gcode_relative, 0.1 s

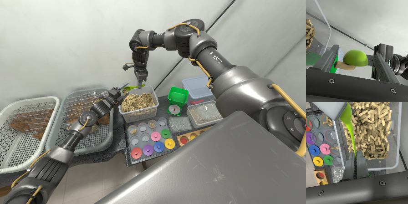R 632 -234 309, -5 16 -99, 98 -16 -7, 2. L 643 -150 318, 47 -88 -10, 1 -11 99, 75. Base. Head -30 52. Camera 116 -38 839, 53 -31 -79, -50 -87 0

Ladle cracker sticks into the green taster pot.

T1 G91 G1 X0.0 Y0.0 Z0.0 A0.0 B0.0 C0.0 S0.4
T2 G91 G1 X0.0 Y0.0 Z0.0 A0.0 B0.0 C0.0 S70.0
